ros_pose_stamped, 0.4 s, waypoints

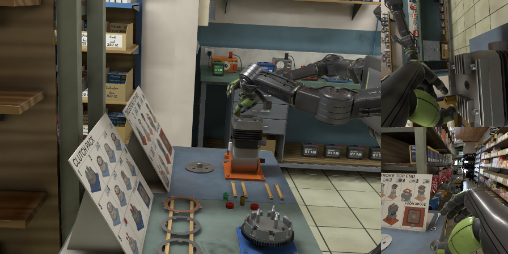R 540 -322 215, 48 62 -62, 86 -17 49, 47, tips 15 16 124, 21 78 126, 4 78 126, -13 78 122, -28 80 109. L 556 -32 224, 48 -47 -74, 70 71 -1, 13, tips 15 -28 124, 15 -67 125, 6 -44 74, -10 -40 66, -21 -40 59. Base. Camera 733 1591 611, 0 -96 -27, -100 -1 5
right_pose: {position: {x: 0.5396, y: -0.3217, z: 0.2146}, orientation: {x: -0.630, y: -0.644, z: -0.431, w: 0.052}}
right_gripper: {position: 0.0467}
right_thumb: {thumb_x: 0.0147, thumb_y: 0.0161, thumb_z: 0.1244}
right_index: {index_x: 0.0207, index_y: 0.0775, index_z: 0.1255}
right_middle: {middle_x: 0.0038, middle_y: 0.0781, middle_z: 0.1257}
right_ring: {ring_x: -0.0127, ring_y: 0.0782, ring_z: 0.1220}
right_little: {little_x: -0.0277, little_y: 0.0798, little_z: 0.1090}
left_pose: {position: {x: 0.5559, y: -0.0318, z: 0.2242}, orientation: {x: 0.351, y: 0.864, z: -0.139, w: 0.332}}
left_gripper: {position: 0.0128}
left_thumb: {thumb_x: 0.0151, thumb_y: -0.0275, thumb_z: 0.1241}
left_index: {index_x: 0.0153, index_y: -0.0670, index_z: 0.1252}
left_middle: {middle_x: 0.0064, middle_y: -0.0436, middle_z: 0.0738}
left_ring: {ring_x: -0.0099, ring_y: -0.0402, ring_z: 0.0662}
left_little: {little_x: -0.0211, little_y: -0.0397, little_z: 0.0591}
base: {forward: 0.0000, left: 0.0000, turn_left: 0.000}

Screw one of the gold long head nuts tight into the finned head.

right_pose: {position: {x: 0.5397, y: -0.3217, z: 0.2145}, orientation: {x: -0.630, y: -0.643, z: -0.432, w: 0.052}}
right_gripper: {position: 0.0468}
right_thumb: {thumb_x: 0.0148, thumb_y: 0.0162, thumb_z: 0.1244}
right_index: {index_x: 0.0207, index_y: 0.0773, index_z: 0.1255}
right_middle: {middle_x: 0.0037, middle_y: 0.0780, middle_z: 0.1257}
right_ring: {ring_x: -0.0127, ring_y: 0.0783, ring_z: 0.1219}
right_little: {little_x: -0.0277, little_y: 0.0800, little_z: 0.1090}
left_pose: {position: {x: 0.5544, y: -0.0321, z: 0.2236}, orientation: {x: 0.257, y: 0.898, z: -0.097, w: 0.343}}
left_thumb: {thumb_x: 0.0149, thumb_y: -0.0277, thumb_z: 0.1241}
left_index: {index_x: 0.0151, index_y: -0.0666, index_z: 0.1251}
left_middle: {middle_x: 0.0063, middle_y: -0.0437, middle_z: 0.0736}
left_ring: {ring_x: -0.0099, ring_y: -0.0400, ring_z: 0.0659}
left_little: {little_x: -0.0212, little_y: -0.0387, little_z: 0.0600}
